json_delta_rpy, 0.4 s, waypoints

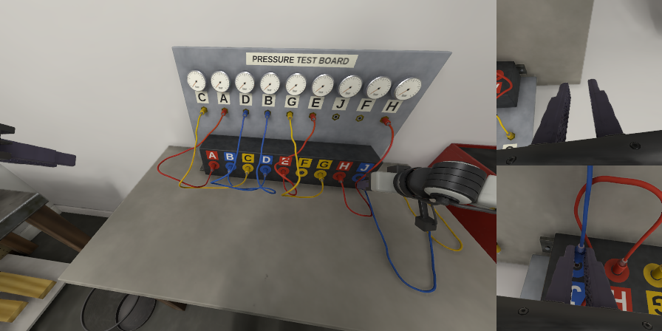R 489 -416 69, 63 -14 -76, 21 98 0, 14. L 442 369 264, 64 -1 -77, 0 100 0, 26. Base. Head -4 42. Camera 153 -6 485, 74 -5 -67, -7 -100 0

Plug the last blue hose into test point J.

{"right": {"position": {"x": 16.9, "y": -3.9, "z": 1.2}, "rotation": {"roll": 0.0, "pitch": -0.1, "yaw": 0.5}, "grip": 0.00}, "left": {"position": {"x": 0.0, "y": 0.1, "z": 0.0}, "rotation": {"roll": -0.1, "pitch": -0.1, "yaw": 0.9}}, "head": {"pan": -0.1, "tilt": 0.0}}
